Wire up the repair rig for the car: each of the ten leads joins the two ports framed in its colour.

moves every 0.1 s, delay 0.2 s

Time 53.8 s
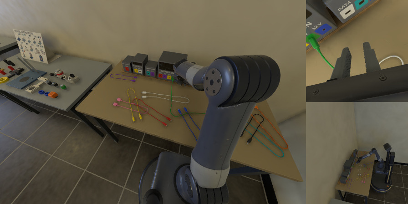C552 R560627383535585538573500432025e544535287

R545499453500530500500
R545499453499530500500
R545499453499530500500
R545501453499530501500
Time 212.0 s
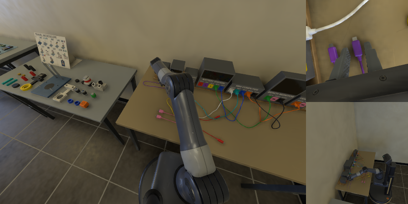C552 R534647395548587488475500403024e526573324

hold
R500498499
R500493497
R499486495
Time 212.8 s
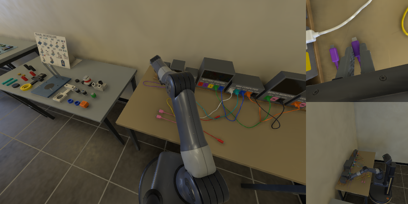C552 R533640393548587488475500403013e526568321

hold
R501499499
R501498498
R500491497500497500500
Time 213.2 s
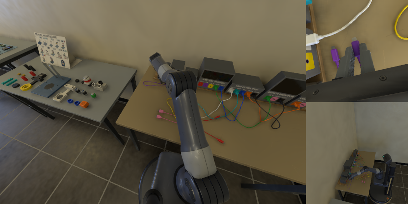C552 R533638393548587487475500403013e526567321

R500483496500493500500
R499472495500486499500
R498464494500480499500
R498457493500475499500
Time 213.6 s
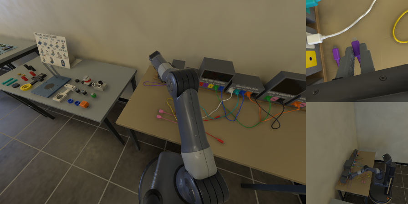C552 R533629391550586495490500401013e526562316

R498454493500472499500
R497453494500471499500
R496453494500470498500
R497452494501470498500
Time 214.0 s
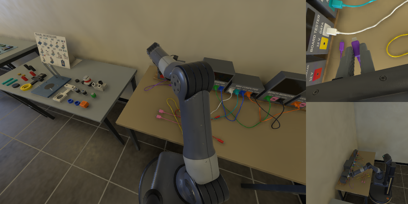C552 R532612389550586514526500403013e528547302

R497453494501470499500
R496451494501470499500
R496450494502471498500
R496446494504473496500
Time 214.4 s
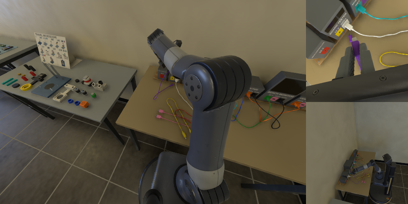C552 R529589386539584539570501429013e532536286

R496443494507475495500
R496439495509477495500
R497438495511480495500
R497439497512481495500
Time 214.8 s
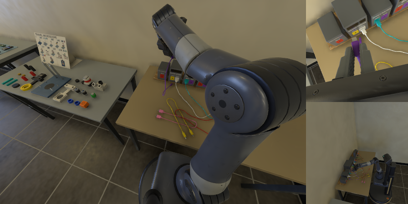C552 R527564384527576560591501459013e537530271

R496438497513481496500
R496439497513481497500
R496438497514481498500
R496438497515482499500
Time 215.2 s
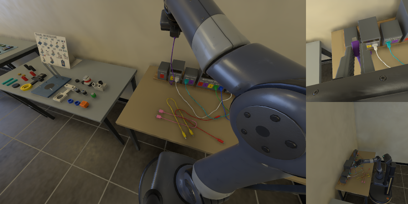C552 R526541383513563577599500483013e541527261

R496438497515484500500
R497438497517488500500
R497436497520492501500
R497435496522494502500
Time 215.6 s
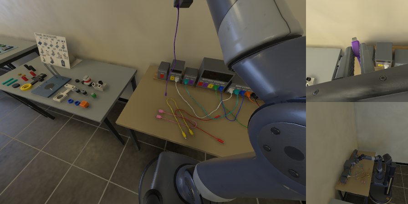C552 R524514382494543590600500506013e543527256

R497437496521495503500
R498443496519495503500
R499451496516496502500
R500463497511498502500
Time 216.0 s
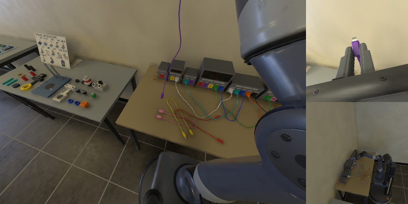C552 R522484380485511598599500515013e544526255

R500475498507499502500
R500488499
hold
hold
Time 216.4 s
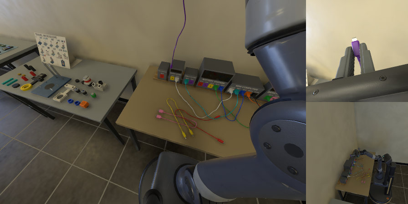C552 R522475379483502599599500517013e544527257

R501500499
hold
hold
R502500499
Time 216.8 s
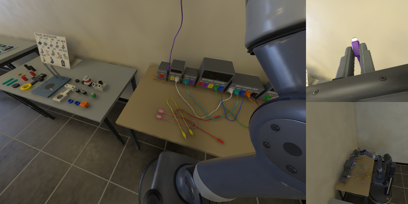C552 R522475379483502599599500517013e544527257

hold
hold
R501500500
hold
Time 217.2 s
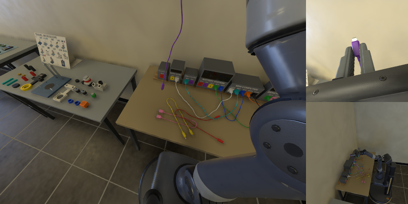C552 R522475379483502599599500517013e544527257

hold
hold
hold
hold
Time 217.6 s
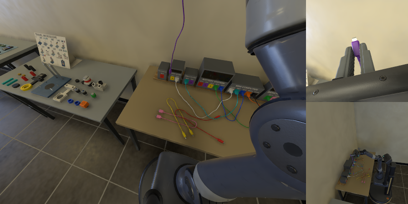C552 R522475379483502599599500517013e544527257

hold
hold
hold
hold
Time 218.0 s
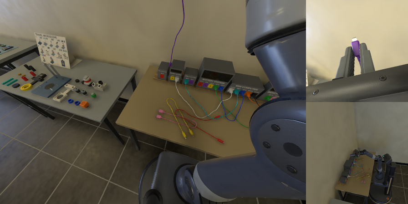C552 R522475379483502599599500517013e544527257

hold
hold
hold
hold
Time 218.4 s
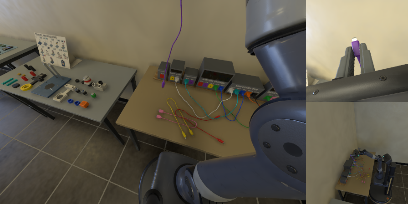C552 R522475379483502599599500517013e544527257

hold
hold
hold
hold
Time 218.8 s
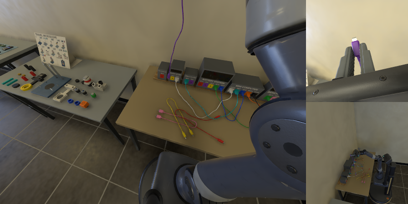C552 R522475379483502599599500517013e544527257

hold
hold
hold
hold
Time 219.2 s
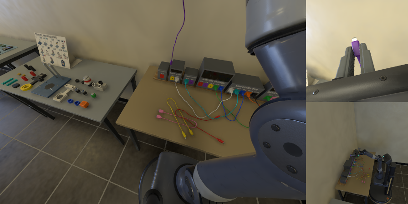C552 R522475379483502599599500517013e544527257

hold
hold
hold
hold
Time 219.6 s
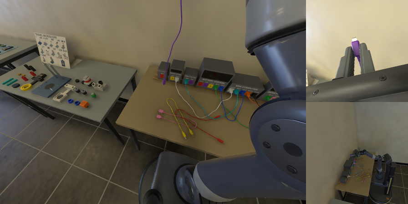C552 R522475379483502599599500517013e544527257

hold
hold
hold
hold
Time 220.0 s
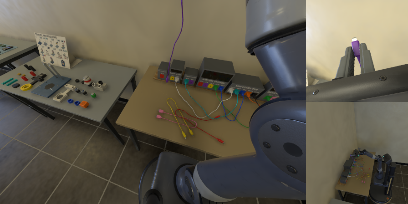C552 R522475379483502599599500517013e544527257

hold
hold
hold
hold
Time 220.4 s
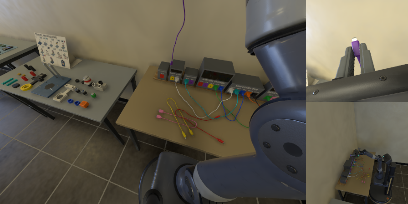C552 R522475379483502599599500517013e544527257

hold
hold
hold
hold
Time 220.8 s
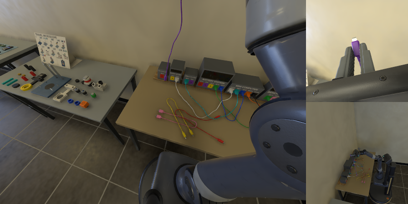C552 R522475379483502599599500517013e544527257

hold
hold
hold
hold
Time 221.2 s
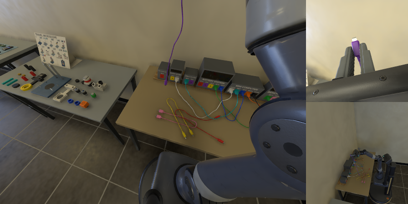C552 R522475379483502599599500517013e544527257

hold
hold
hold
hold
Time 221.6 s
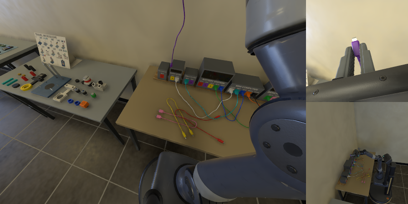C552 R522475379483502599599500517013e544527257

hold
hold
hold
hold
